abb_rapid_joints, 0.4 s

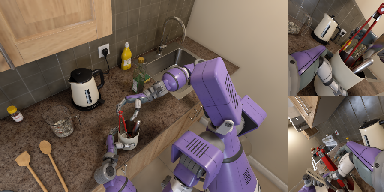R joints 133 12 -95 101 61 -12 113, 425 272 210, -43 82 -37, 86 50 11, 47, tips 15 16 124, 21 77 125, 4 77 125, -12 77 121. L joints 15 43 39 116 113 -72 27, 401 289 80, 0 -96 -29, -100 0 0, 96, tips 15 20 118, 21 -99 126, 4 -101 126, -13 -99 121. Torso joints 365. Camera 76 569 894, 43 -50 -76, -67 -74 10
T_ROB_R: MoveAbsJ [133.0,12.3,-94.7,100.9,61.1,-12.0,112.6], vmax, fine, tool0;
T_ROB_R: g_MoveTo 46.6;
T_ROB_R: Set_thumb [14.6,15.8,123.9];
T_ROB_R: Set_index [21.1,77.4,124.9];
T_ROB_R: Set_middle [3.9,77.3,125.0];
T_ROB_R: Set_ring [-12.1,76.9,121.5];
T_ROB_L: MoveAbsJ [15.4,43.3,39.4,115.5,113.5,-71.7,27.1], vmax, fine, tool0;
T_ROB_L: g_MoveTo 96.0;
T_ROB_L: Set_thumb [15.3,19.7,117.9];
T_ROB_L: Set_index [21.1,-98.9,126.4];
T_ROB_L: Set_middle [3.8,-100.7,125.9];
T_ROB_L: Set_ring [-12.6,-98.6,121.2];
Set_torso [364.9];

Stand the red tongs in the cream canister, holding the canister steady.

T_ROB_R: MoveAbsJ [148.1,21.7,-108.4,107.8,73.9,0.9,109.6], vmax, fine, tool0;
T_ROB_R: g_MoveTo 46.9;
T_ROB_R: Set_thumb [14.8,15.0,123.8];
T_ROB_R: Set_index [21.2,77.4,124.9];
T_ROB_R: Set_middle [3.7,77.7,124.9];
T_ROB_R: Set_ring [-12.1,77.9,121.5];
T_ROB_L: MoveAbsJ [16.0,44.8,41.2,112.5,115.5,-74.0,26.2], vmax, fine, tool0;
T_ROB_L: Set_thumb [15.4,33.7,108.5];
T_ROB_L: Set_index [21.0,-123.1,112.0];
T_ROB_L: Set_middle [3.8,-119.2,117.2];
T_ROB_L: Set_ring [-12.6,-116.9,115.2];
